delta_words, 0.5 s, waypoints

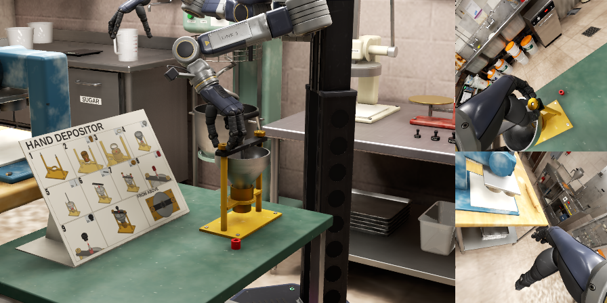R -312 222 2275, 0 100 0, -97 0 -25, 96, tips 15 -12 123, 21 106 124, 4 106 125, -13 107 122, -28 104 102. L -8 411 1596, 0 100 0, -83 0 56, 26, tips 14 -26 124, 24 -66 125, 7 -67 125, -10 -40 65, -21 -39 59. Base. Camera 1419, 0 26 97, 100 0 0

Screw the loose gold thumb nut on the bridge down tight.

R right 0t500500500 L right 1 near 1 cw 25 close 17t501487497i499505499m500504499r500500497l500500498 B500500500
